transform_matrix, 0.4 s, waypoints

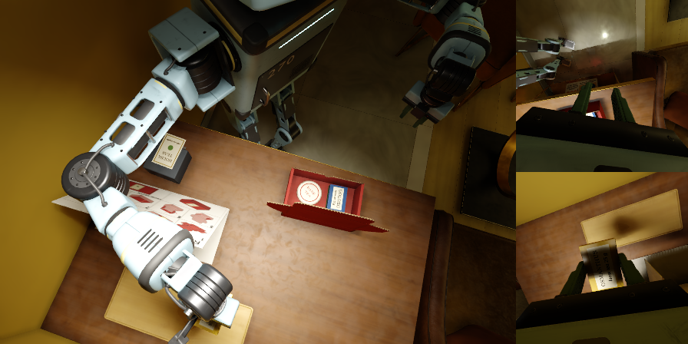R 453 -571 309, 17 -23 -96, -88 -48 -4, 57. L 413 187 239, 1 0 -100, 99 13 1, 36. Base. Camera 441 -428 1074, -22 19 -96, 64 77 0
right matrix: 0.449 -0.877 0.172 0.453 -0.846 -0.479 -0.234 -0.571 0.288 -0.040 -0.957 0.309; gripper: 0.057
left matrix: -0.130 0.991 0.009 0.413 0.991 0.130 0.003 0.187 0.002 0.009 -1.000 0.239; gripper: 0.036
base: 0.000 0.000 0.000

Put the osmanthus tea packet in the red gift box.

right matrix: 0.488 -0.862 0.138 0.397 -0.839 -0.507 -0.199 -0.438 0.242 -0.019 -0.970 0.320; gripper: 0.048
left matrix: -0.131 0.991 0.009 0.413 0.991 0.131 0.003 0.188 0.002 0.009 -1.000 0.238
